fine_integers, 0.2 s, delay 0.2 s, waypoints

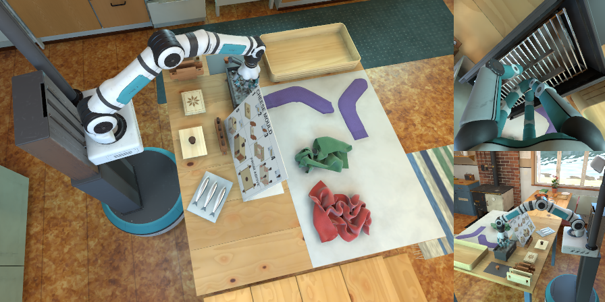R 707 128 98, -9 1 -100, 99 -13 -9, 34, tips 0 -32 146, 3 4 148, 12 17 145, -12 17 145, -6 -1 145. Base. Camera 335 -633 1252, 14 36 -92, 95 -32 2
70683,12761,9791,-23162,-20222,873,3375,0,-3228,14646,288,372,14782,1244,1710,14492,-1246,1714,14493,-604,-107,14531,0,0,0

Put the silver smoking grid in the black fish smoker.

70788,12733,8493,-23169,-20226,837,1878,0,-1703,13983,-1682,546,13557,1431,427,14039,-1371,433,13994,1009,324,13397,-1,14,0
